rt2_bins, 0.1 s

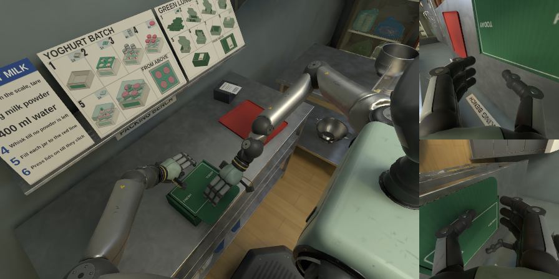R 416 30 125, 14 74 -66, 4 66 75, 44, tips 0 -33 146, 23 28 146, 0 28 146, -23 28 146. L 591 3 132, 3 -75 -67, 16 66 -73, 49, tips 0 34 145, 23 -33 147, 0 -33 147, -23 -33 147. Base. Camera 174 314 886, 44 -49 -76, -77 -63 -4

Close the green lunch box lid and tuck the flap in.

0 125 128 128 128 128 126 170 128 128 128 128 128 128 128 128 128 128 128 128 128 126 128 128 128 128 149 128 128 128 128 128 128 128 128 128 128 128 128 128 128 128
